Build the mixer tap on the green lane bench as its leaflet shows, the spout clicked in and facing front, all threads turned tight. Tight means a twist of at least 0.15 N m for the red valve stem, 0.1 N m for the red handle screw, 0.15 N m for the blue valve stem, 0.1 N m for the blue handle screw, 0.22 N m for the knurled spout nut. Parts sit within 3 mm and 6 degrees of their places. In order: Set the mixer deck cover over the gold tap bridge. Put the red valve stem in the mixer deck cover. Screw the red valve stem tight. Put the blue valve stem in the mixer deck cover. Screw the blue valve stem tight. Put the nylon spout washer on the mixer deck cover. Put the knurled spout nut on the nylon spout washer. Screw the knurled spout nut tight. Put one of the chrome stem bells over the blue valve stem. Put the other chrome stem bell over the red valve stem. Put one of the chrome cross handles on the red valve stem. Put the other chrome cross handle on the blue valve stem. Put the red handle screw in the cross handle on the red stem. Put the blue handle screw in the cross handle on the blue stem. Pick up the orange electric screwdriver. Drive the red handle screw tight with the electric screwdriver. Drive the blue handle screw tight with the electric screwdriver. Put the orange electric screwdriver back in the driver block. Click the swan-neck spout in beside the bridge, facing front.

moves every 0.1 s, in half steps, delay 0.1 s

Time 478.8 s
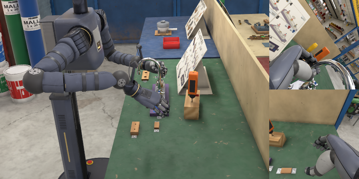C526 R511666549520587546592500460068t515505624i521588626m504588625r487589622l473589609e400617521 L520664646509500400400502491006t517467624i521446626m503445625r487443621l474447609e447677756

L500510500t501462481i497527486l497502500
L500504500
L501500499
L501494499
L500490500
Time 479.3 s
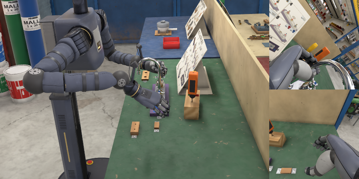C526 R511666549520587546592500460068t515505624i521588626m504588625r487589622l473589609e400618522 L520664646510501400400501490006t516467624i522446626m503445625r487443621l473447610e447677756

L499486499
hold
hold
hold
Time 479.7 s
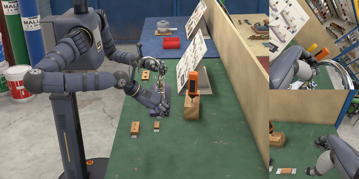C526 R511666549520587546592500460068t515505624i521588626m504588625r487589622l473589609e400618522 L520662646510501400400501490006t516467624i522446626m503445625r487443621l472447610e448676757

L499490499
L499484499e513492507
L499492499
L500506500l498504499
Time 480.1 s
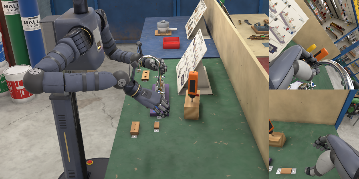C526 R511666549520587546592500460068t515505624i521588626m504588625r487589622l473589609e400617522 L520660646510501400400501490006t516467624i522447626m503445625r487443621l472446610e450675758

L500516500
L499520499
L499522499
L499524499
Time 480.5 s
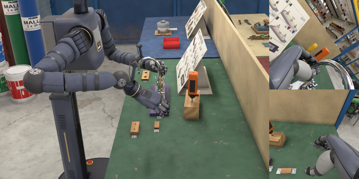C526 R511666549520587546592500460068t515505624i521588626m504588625r487589622l473589609e400617522 L520664646510501400400501490006t516467624i522447626m503445625r487443621l472447610e448676757

L500522497
L500526497t500462481i497528485m501507497
hold
Lt503461480i497524488m501509495r501504499l500504499
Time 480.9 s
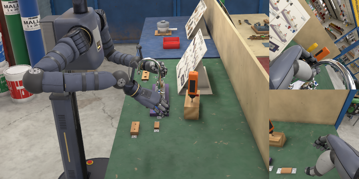C526 R510666549520587546592500460068t515505624i521588626m504588625r487589622l473589609e400617521 L520665646509500400400503491006t517467624i522447626m504445625r487443621l473447610e446677756

hold
hold
hold
L500512500
L500506500
